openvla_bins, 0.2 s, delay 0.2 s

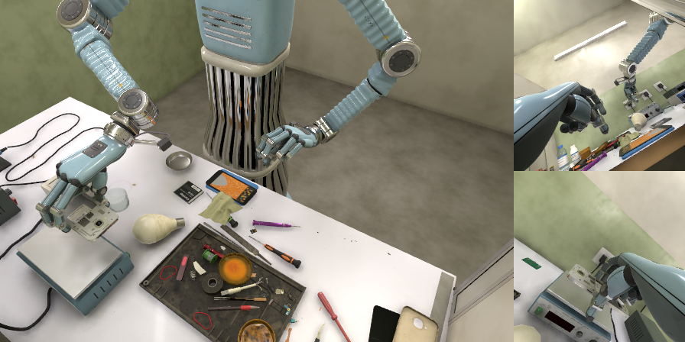R -353 86 647, -17 85 50, -51 36 -78, 74, tips 16 40 128, 25 131 128, 6 131 128, -10 64 58, -22 63 51. L 26 -33 851, -63 78 3, 35 25 90, 23, tips 16 -69 128, 25 -109 127, 6 -108 127, -9 -63 72, -21 -61 62. Camera 679, 2 -69 -72

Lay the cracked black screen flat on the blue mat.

122 141 135 129 128 128 140 128 128 128 128 128 128 128 128 128 128 128 128 128 128 128 127 128 128 128 128 128 53 128 128 128 128 128 128 128 128 128 128 128 128 128 128 128
